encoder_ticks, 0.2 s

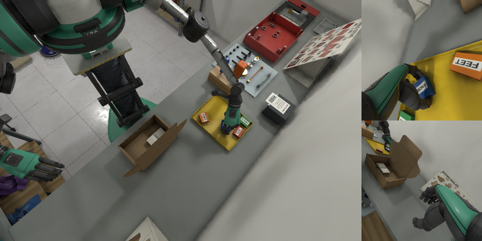R joints -23 32 38 122 80 -74 -43, 357 -365 1023, 22 16 -96, 79 56 27, 53, tips 15 13 124, 21 81 125, 4 81 125, -12 81 122, -27 83 110. L joints 49 41 -59 45 101 -43 -71, 589 357 839, 12 10 -99, -67 74 -1, 60, tips 15 -9 125, 24 -87 125, 6 -82 125, -10 -40 66, -21 -39 59. Torso joints 378. Base. Camera 674 -66 1673, -28 27 -92, 59 81 6
1784,2415,2480,3436,2954,1208,1560,53,15,13,124,21,81,125,4,81,125,-12,81,122,-27,83,110,2610,2517,1382,2562,3193,1563,1239,60,15,-9,125,24,-87,125,6,-82,125,-10,-40,66,-21,-39,59,378,0,0,2048

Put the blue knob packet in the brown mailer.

1784,2415,2479,3436,2954,1208,1561,53,15,13,124,21,81,125,4,81,125,-12,81,122,-27,83,110,2611,2515,1380,2558,3191,1562,1239,52,15,-13,125,24,-81,125,6,-77,125,-10,-40,66,-21,-39,59,377,0,0,2048
